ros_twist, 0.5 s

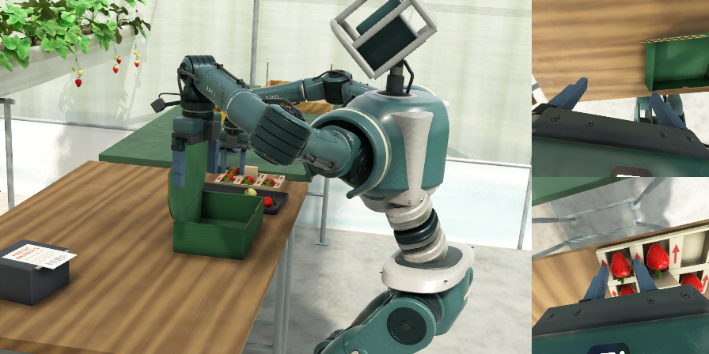R 592 -267 27, 0 0 -100, -94 -33 0, 44. L 302 379 216, 0 0 -100, 0 -100 0, 110. Base. Camera -493 1601 643, 44 -85 -28, -88 -48 5

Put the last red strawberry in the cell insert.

right_twist: {linear: {x: -0.050, y: 0.044, z: 0.104}, angular: {x: 0.00, y: 0.00, z: 0.50}}
right_gripper: {position: 0.044}
left_twist: {linear: {x: 0.000, y: 0.000, z: 0.000}, angular: {x: 0.00, y: 0.00, z: 0.00}}
left_gripper: {position: 0.110}
cmd_vel: {linear: {x: 0.000, y: 0.000}, angular: {z: 0.000}}
